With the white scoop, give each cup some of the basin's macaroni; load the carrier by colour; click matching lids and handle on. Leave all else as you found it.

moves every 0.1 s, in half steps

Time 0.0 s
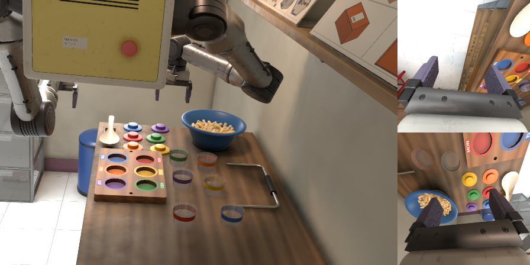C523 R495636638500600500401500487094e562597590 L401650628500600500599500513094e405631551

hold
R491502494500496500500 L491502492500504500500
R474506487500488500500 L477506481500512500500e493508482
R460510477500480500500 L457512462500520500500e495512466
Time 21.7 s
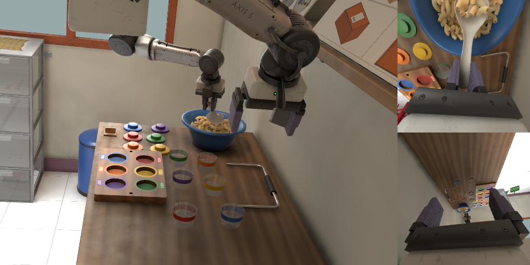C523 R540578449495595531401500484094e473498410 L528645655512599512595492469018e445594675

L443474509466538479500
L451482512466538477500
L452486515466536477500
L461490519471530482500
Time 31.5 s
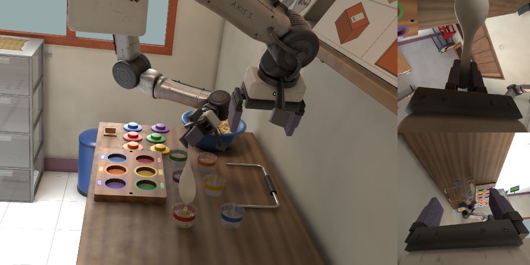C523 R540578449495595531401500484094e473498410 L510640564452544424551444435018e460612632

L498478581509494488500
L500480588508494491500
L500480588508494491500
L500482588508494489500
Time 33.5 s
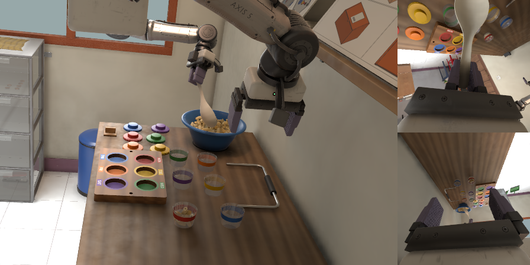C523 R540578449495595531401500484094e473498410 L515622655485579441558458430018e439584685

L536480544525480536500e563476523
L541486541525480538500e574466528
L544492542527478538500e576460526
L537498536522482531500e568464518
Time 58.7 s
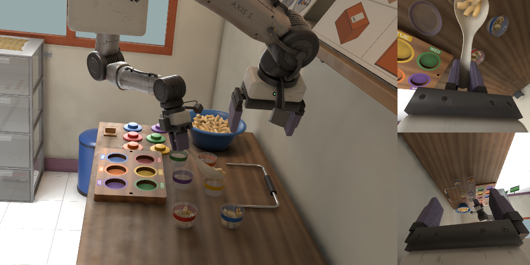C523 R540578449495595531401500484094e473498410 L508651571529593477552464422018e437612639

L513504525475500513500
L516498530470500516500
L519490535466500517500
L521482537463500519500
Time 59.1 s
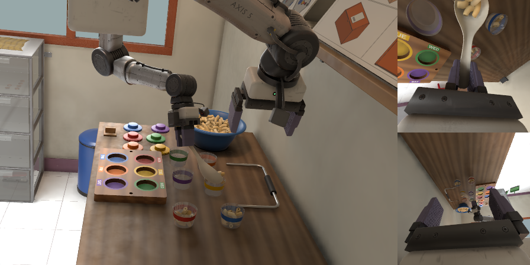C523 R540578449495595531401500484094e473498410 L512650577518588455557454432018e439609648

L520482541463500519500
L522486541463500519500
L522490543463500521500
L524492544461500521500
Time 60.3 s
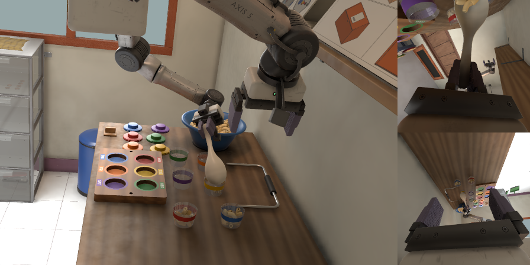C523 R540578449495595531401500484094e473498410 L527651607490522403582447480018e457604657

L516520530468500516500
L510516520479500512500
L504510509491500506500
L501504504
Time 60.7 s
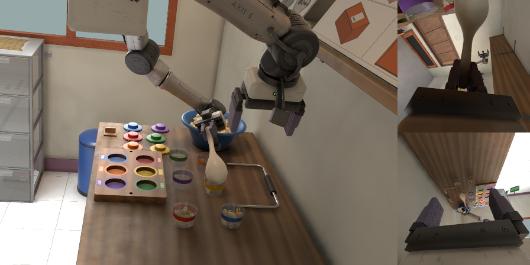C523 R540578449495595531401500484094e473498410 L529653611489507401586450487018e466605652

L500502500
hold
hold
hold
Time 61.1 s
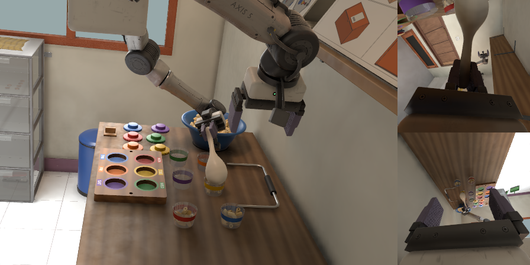C523 R540578449495595531401500484094e473498410 L529653611489508401586450487018e466605652

hold
L494484489511500496500
L488468477523500488500
L478458467534500483500
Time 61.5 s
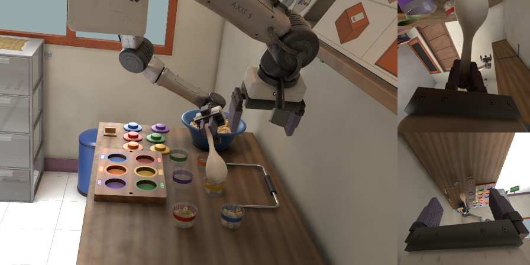C523 R540578449495595531401500484094e473498410 L527649608490520403583448481018e460605655

L476450458541500478500
L478448479539500477500
L481454521532498482500
L485462554525498487500
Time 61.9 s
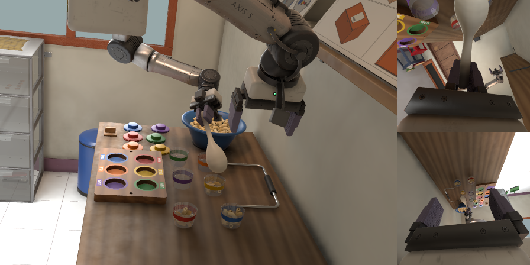C523 R540578449495595531401500484094e473498410 L523639607496547412575444466018e449600666

L485464571523498488500
L489466575520498490500
L489470575520498490500
L489472575520498490500
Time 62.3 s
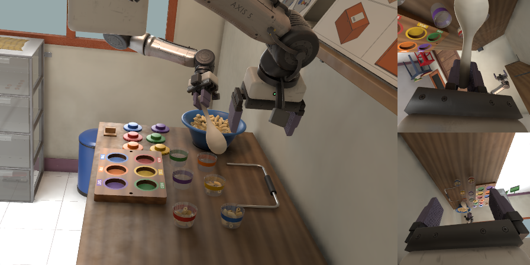C523 R540578449495595531401500484094e473498410 L520632623502561421571444458018e442591678

L487472575523498488500
L489474575522498490500
L489476575520498492500
L497476575520496500500
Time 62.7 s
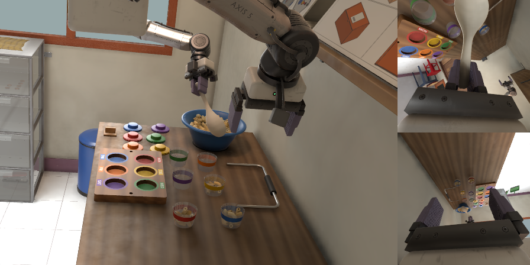C523 R540578449495595531401500484094e473498410 L518626640507573432568447450018e436580688

L508472571520492512500
L523472566519486526500
L534478562518482541500
L541486558515482548500
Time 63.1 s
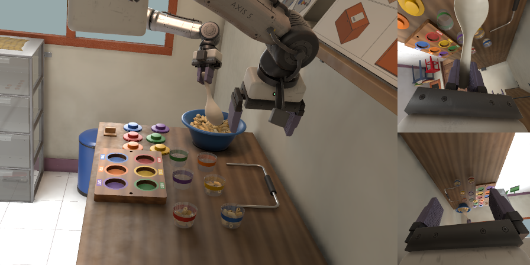C523 R540578449495595531401500484094e473498410 L523621654496582443583471453018e443574693

L546490556515482548500
L539494551514484540500
L529498539510488529500
L516502522507494518500
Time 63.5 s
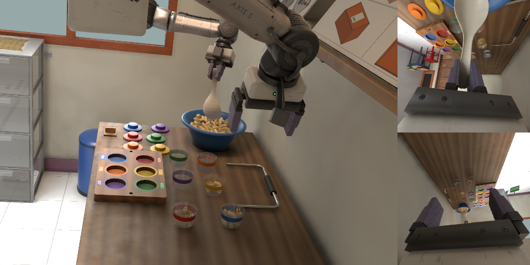C523 R540578449495595531401500484094e473498410 L531620664479583448592499461018e458574691

L507502507
hold
hold
L500504500
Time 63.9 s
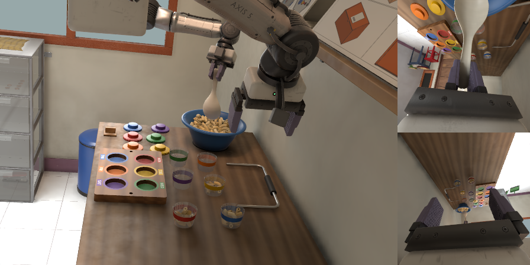C523 R540578449495595531401500484094e473498410 L531620664478583449592500461018e460574691

L502520500498500502500
L500542502
L500560502498500502500
L498570500
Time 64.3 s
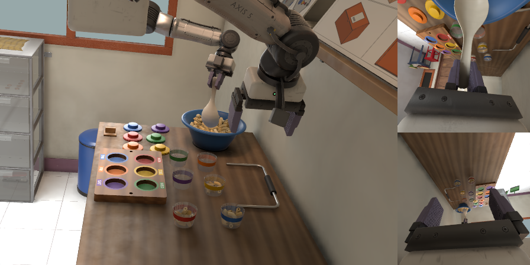C523 R540578449495595531401500484094e473498410 L531630665477582447592501461018e461577689

L496566491507500495500
L493556484516500491500
L490550480522500490500
L490552478527500489500
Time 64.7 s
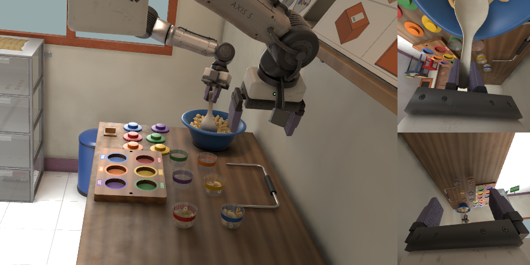C523 R540578449495595531401500484094e473498410 L529643661482589458592501461018e459581686

L491550476531500486500
L491548476536500485500
L490548480540500484500
L491548484540500484500
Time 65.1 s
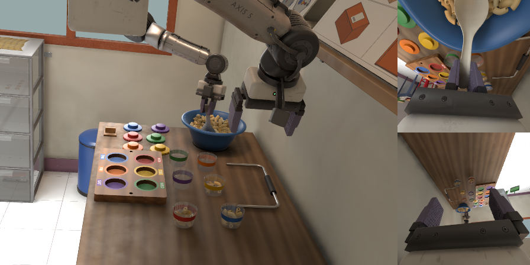C523 R540578449495595531401500484094e473498410 L527653656493599485592501461018e455584684

L497540495536500485500
L503530507529500488500
L507524518522500490500
L508520522520500492500
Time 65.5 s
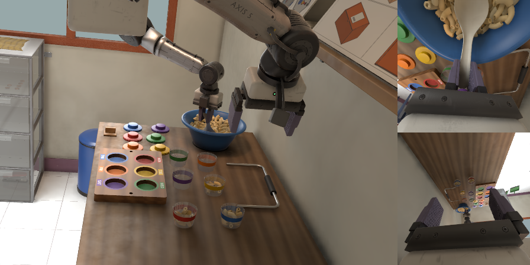C523 R540578449495595531401500484094e473498410 L528660658501600505592501461018e454587681

L509518524518500491500
L510514522520500492500
L505506513522500490500
L502496502527500489500
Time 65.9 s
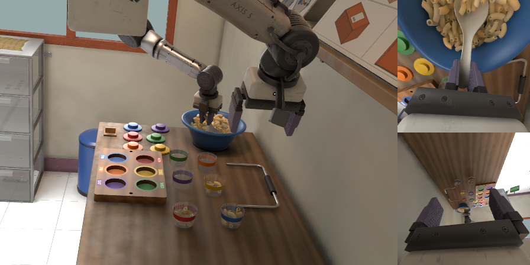C523 R540578449495595531401500484094e473498410 L529662661507598517592500461018e454589680

L499488496527500489500
L498478491522500490500e498500502
L493448484502500498500e496482518
L488422481478504506500
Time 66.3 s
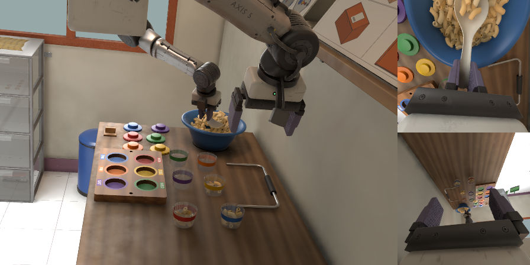C523 R540578449495595531401500484094e473498410 L528654658512595527592500461018e453588681

L471426490465516503500
L455444499460528496500
L443462509459534490500
L448472516460538486500
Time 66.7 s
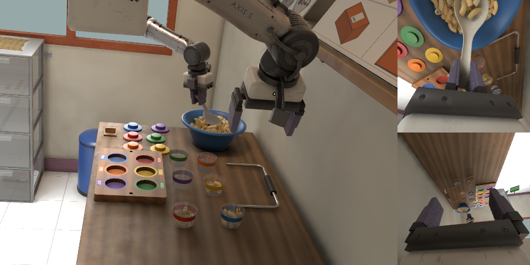C523 R540578449495595531401500484094e473498410 L519643659518598497582483445018e442575692

L450480522460540484500
L456486526462536484500
L468492526470528486500
L480496518480520490500
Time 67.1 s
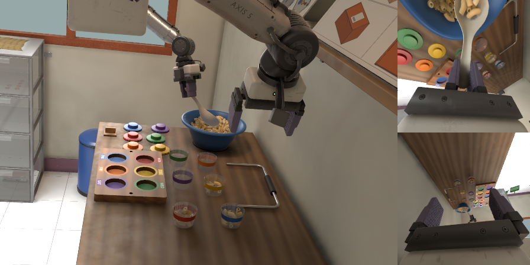C523 R540578449495595531401500484094e473498410 L510640664524592468564460434018e432558701

L490498510489510494500
L496500501498502498500
L494498489511500496500
L489494473522500490500
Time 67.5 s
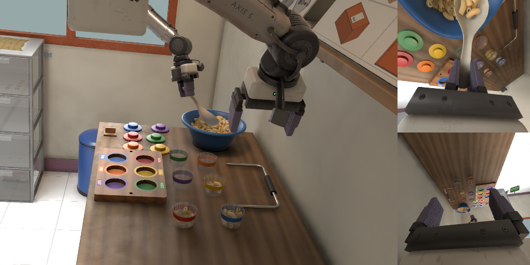C523 R540578449495595531401500484094e473498410 L509640663527592470560460431018e431556701

L485492462531500486500
L484494458538502483500e470538479
L484496458545502481500e455566460
L484500460549500480500e452580447
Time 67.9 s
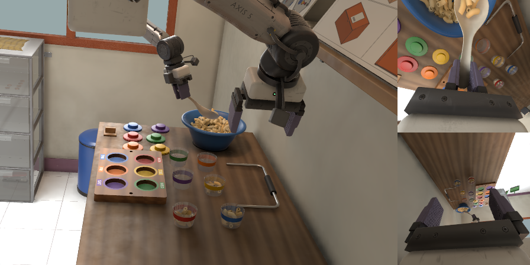C523 R540578449495595531401500484094e473498410 L505638654538592498555475420018e425563697

L488500467547498479500
L492500478536498483500
L496500489522500490500
L498500498
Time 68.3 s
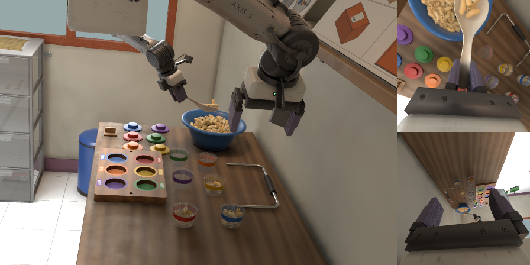C523 R540578449495595531401500484094e473498410 L503639649547586518554488417018e419575688

hold
hold
hold
hold
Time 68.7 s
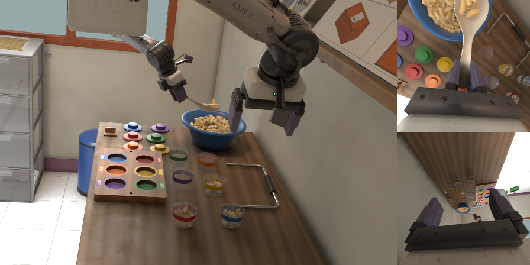C523 R540578449495595531401500484094e473498410 L503638649547586518554488417018e419575688

L495502483
L488504461496502501500
L481504435493502503500
L478504420491502504500
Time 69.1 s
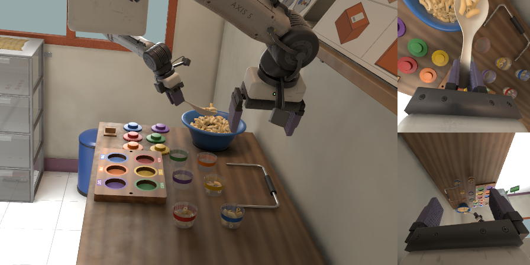C523 R540578449495595531401500484094e473498410 L500639640546587515553486417018e418579684

L473506413489504506500
L472506410489504506500e494540458
L473508411489504504500e496542452
L476506409489504504500e492542447
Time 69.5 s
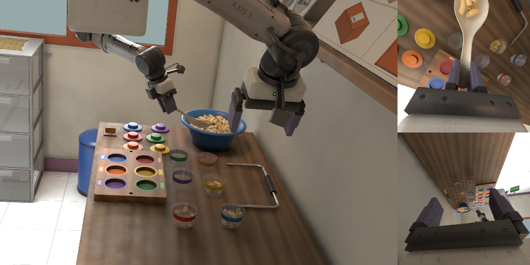C523 R540578449495595531401500484094e473498410 L495641620543590506552481416018e416589674

L473506411489502506500e493540445
L475508413489502506500
L478512420489504504500
L477512424489504506500
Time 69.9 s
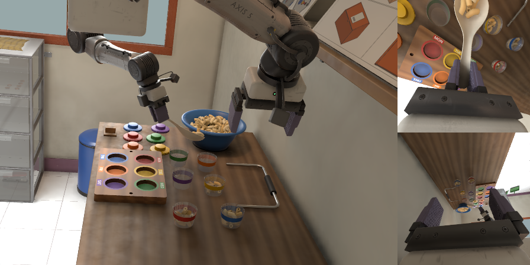C523 R540578449495595531401500484094e473498410 L489643602540592498551476417018e414597662

L478514428489502506500
L480516430489502506500
L481518435489502506500e497518463
L482518439489502506500e501514467
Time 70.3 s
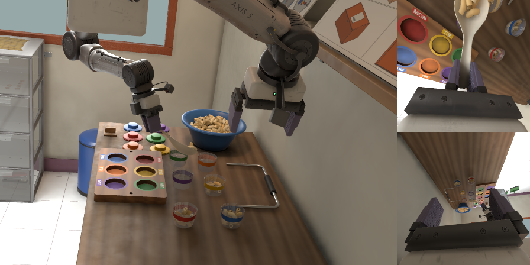C523 R540578449495595531401500484094e473498410 L485646587535593490551472419018e413602652

L483518441489502506500e499514467
L483518443487502505500
L485514454489502504500
L490510467493500503500
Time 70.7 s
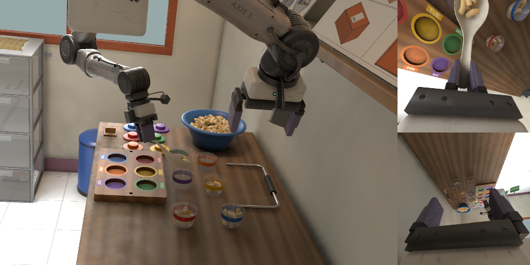C523 R540578449495595531401500484094e473498410 L482650576532593482551467420018e412604645

L495506483
hold
hold
hold
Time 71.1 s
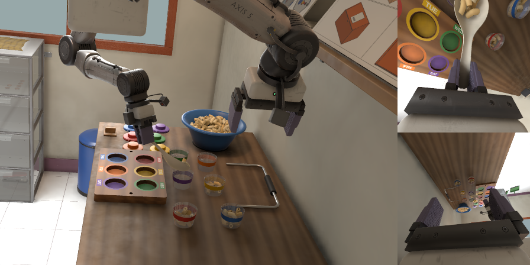C523 R540578449495595531401500484094e473498410 L481650575531593481551466421018e412605644

hold
hold
L504502509491500506500
L509504516482500510500
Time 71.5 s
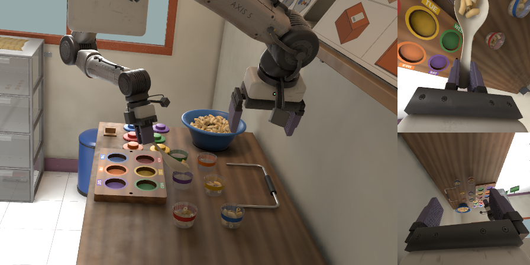C523 R540578449495595531401500484094e473498410 L482651576529593477552464422018e412604645

L515502526475500513500
L516498530470500516500
L519490535466500517500
L521482539463500519500
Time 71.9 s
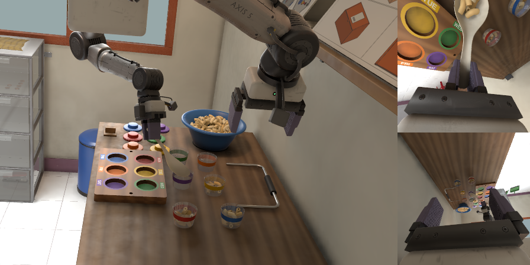C523 R540578449495595531401500484094e473498410 L485650582518588455557454432018e418601657

L520482541463500519500
L520486541463500519500
L522490541461500519500
L524492544461500521500
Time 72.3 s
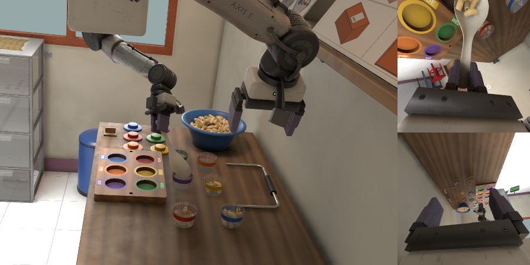C523 R540578449495595531401500484094e473498410 L490647591506574433564446446018e425594671

L525496546461500521500
L525498546461500521500
L525502546461500523500
L525506548459500522500
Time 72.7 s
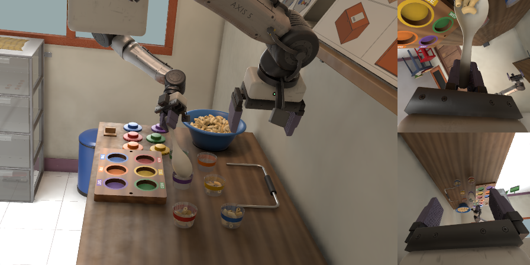C523 R540578449495595531401500484094e473498410 L496647602495552414573444462018e431591677

L525510546459498522500
L524514544459498522500
L524518542459500520500
L523522539461500521500
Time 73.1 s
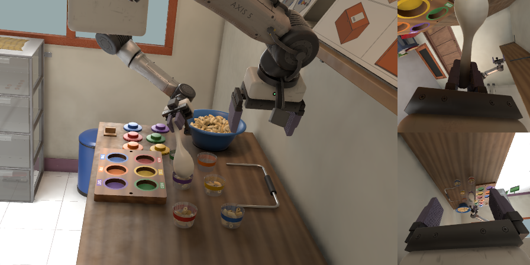C523 R540578449495595531401500484094e473498410 L501650612490522403582447480018e437595672

L518520530468500516500
L512516521479500512500
L504508511491500506500
hold
